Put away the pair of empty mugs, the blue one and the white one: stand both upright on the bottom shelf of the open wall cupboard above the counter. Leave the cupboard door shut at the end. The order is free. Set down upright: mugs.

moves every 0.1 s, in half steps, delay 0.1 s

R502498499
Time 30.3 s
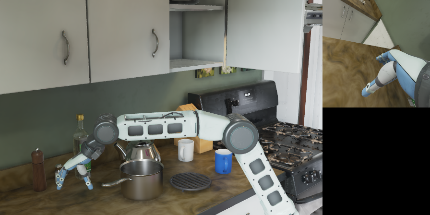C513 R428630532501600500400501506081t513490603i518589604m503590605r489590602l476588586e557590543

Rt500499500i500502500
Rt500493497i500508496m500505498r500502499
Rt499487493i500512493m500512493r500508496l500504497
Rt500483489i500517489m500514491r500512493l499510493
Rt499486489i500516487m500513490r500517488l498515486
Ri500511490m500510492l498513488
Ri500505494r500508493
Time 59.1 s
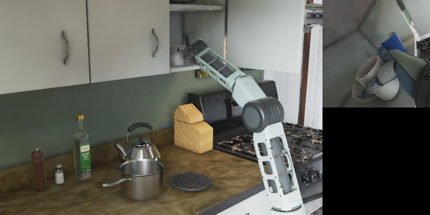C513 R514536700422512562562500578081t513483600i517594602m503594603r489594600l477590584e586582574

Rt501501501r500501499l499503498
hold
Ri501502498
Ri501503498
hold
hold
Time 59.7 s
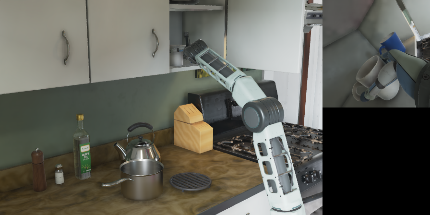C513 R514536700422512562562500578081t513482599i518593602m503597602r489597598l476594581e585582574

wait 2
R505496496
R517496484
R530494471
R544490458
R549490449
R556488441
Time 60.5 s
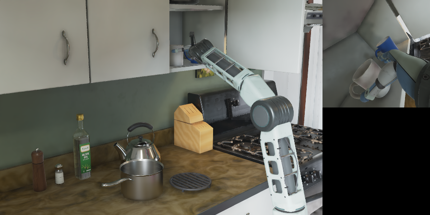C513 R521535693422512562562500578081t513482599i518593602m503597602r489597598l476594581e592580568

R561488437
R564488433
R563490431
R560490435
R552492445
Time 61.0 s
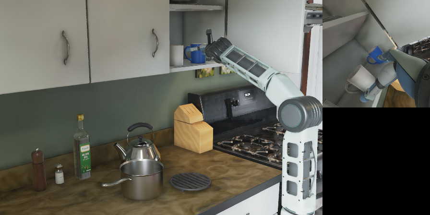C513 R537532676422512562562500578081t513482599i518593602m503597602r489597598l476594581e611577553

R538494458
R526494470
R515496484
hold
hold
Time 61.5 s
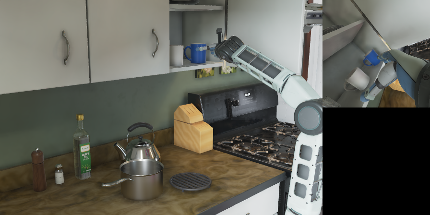C513 R544531668422512562562500578081t513482599i518593602m503597602r489597598l476594581e622577546

hold
R511518506502496504500e507502486
R526540514506492508500
R542562525509488514500
R549576530510484517500
R558584535511482519500
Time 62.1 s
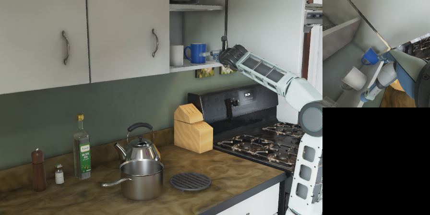C513 R548539671418505557558500582081t513482599i518593602m503597602r489597598l476594581e626578542

R563584537513482518500
R568580537510484517500
R571578540508486518500
R573568539509488520500
R578562541508490518500
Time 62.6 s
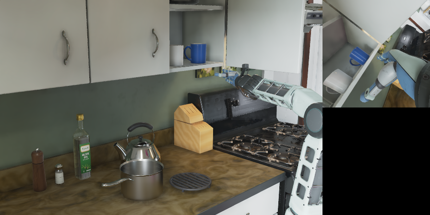C513 R565562681411485543544500590081t513482599i518593602m503597602r489597598l476594581e626578538

R583552541508492516500
R590546542508492516500
R592536541508496516500
R595530544507498515500
R596520541506500513500
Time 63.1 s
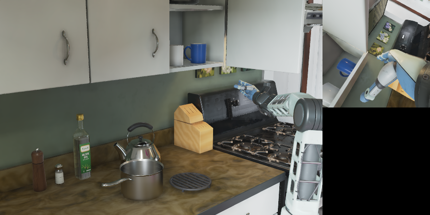C513 R588576692412468535537500593081t513482599i518593602m503597602r489597598l476594581e619577549

R601512542506502513500
R600502540505504511500
R600498540505504511500
R598486536505502511500
R597474533505502511500
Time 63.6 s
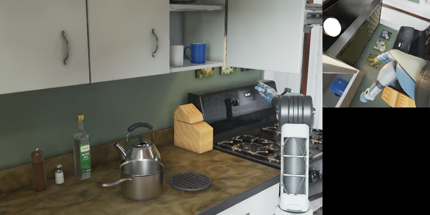C513 R613578702416458535538500592081t513482599i518593602m503597602r489597598l476594581e610578567

R585452522504500509500
R568430513503498505500
R538410496501494502500
R509400481499492498500
R490398469499492498500
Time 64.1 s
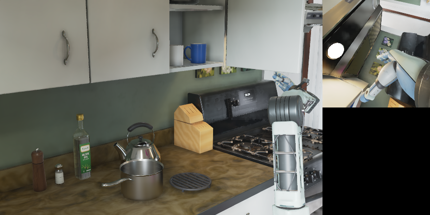C513 R635564709419451532537500593081t513482599i518593602m503597602r489597598l476594581e608581581

R479414464499494498500
R464444455499496498500
R450476448
R438492436
R429496427
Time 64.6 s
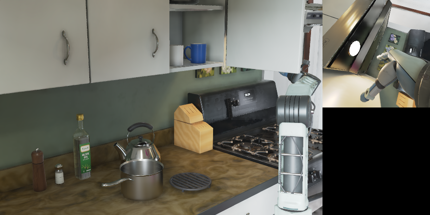C513 R627546699416453528532500595081t513482599i518593602m503597602r489597598l476594581e612578567

R416498428t499496498
R413498436500500500500
R406500449
R401498458
R396498471
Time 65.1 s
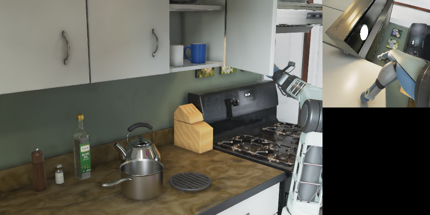C513 R604545682417453528532500595081t513483599i518593602m503597602r489597598l476594581e624578541

R393498483
R392498495
R394500505i500503498
R398500514i500503498
R404498522i500503498
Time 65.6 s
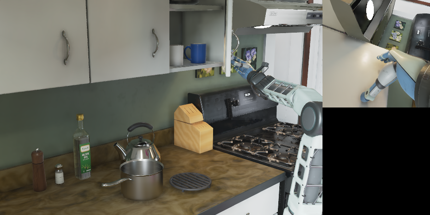C513 R575545679416453528532500595081t513482599i518593602m503597602r489597598l476594581e623578539

R417498525i500503498
R433498527i500503498r498497502
R451498523i500503498
R468498517i500503498
R484498508i500503498
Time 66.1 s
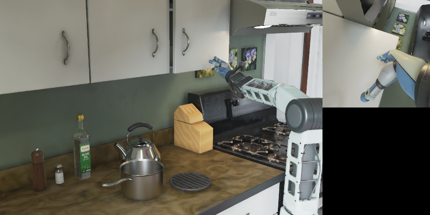C513 R555545685416453528532500595081t513482599i518593603m504597601r489597598l476594581e615577549

Ri500503498
Ri500504498
Ri500504497
R505498496i500503498
R516504486i500503498
R529510471
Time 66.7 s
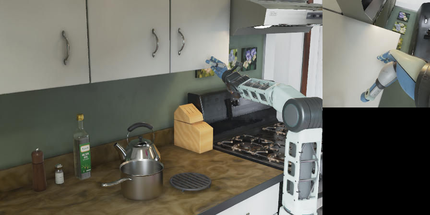C513 R552546687416453528532500595081t513482599i517593602m504597601r489597598l476594581e614577551

R541516455
R548522447
R556524439
R555526437
R554524440
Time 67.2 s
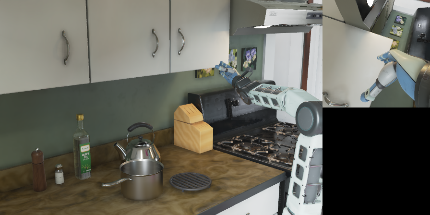C513 R561550677416453528532500595081t513482599i517593602m504597601r489597598l476594581e622578538

R547522450
R536516464
R523510474
R513504485
hold
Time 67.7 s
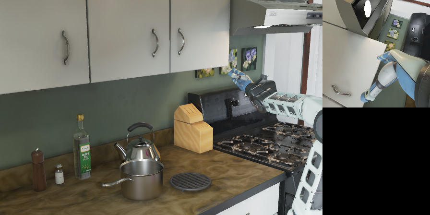C513 R573556664416453528532500595081t513482599i517593602m504597601r489597598l476594581e631581526

hold
hold
hold
hold
hold
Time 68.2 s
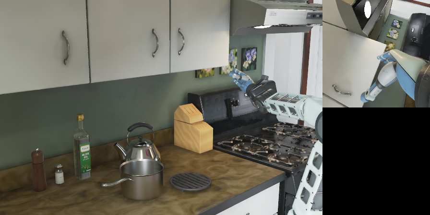C513 R574557663416453528532500595081t513482599i517594602m504597601r489597598l476594581e631581525

hold
hold
hold
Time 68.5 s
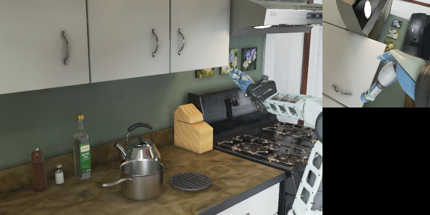C513 R574557663416453528532500595081t513482599i517594602m504597601r489597598l476594581e631581525

hold
hold
hold
Ri501502498
Ri501502498
Ri500503498
hold
hold
Ri500503498
Ri500503498
Ri500503498
Ri501503498
Ri501503498
Ri500503498
Ri500503498
Ri500503498
Ri500504498
Ri500504497
Ri500503498
Ri500503498
hold
hold
hold
hold
hold
hold
hold
hold
hold
hold
hold
hold
hold
hold
hold
hold
hold
hold
hold
hold
hold
Ri500502498
Ri500502498
Ri500503498
hold
hold
Ri501503498
Ri501503498
Ri500503498
Ri500503498
Ri500503498
Ri500503498
Ri500503498
Ri500503498
Ri500504498
hold
hold
hold
hold
hold
hold
hold
Ri500502498
hold
hold
Ri501503498
Ri501503498
Ri500503498
Ri500503498
Ri500503498
Ri500503498
Ri500503498
Ri500503498
Ri500503498
Ri500503498
Ri500504498
hold
hold
Ri501503498
hold
hold
Ri500503498
Ri500503498
Ri500503498
Ri500503498
Ri500503498
Ri500503498
Ri500503498
Ri500503498
Ri500503498
Ri500503498
Ri500503498
Ri500504498
hold
hold
Ri500503498
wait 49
done
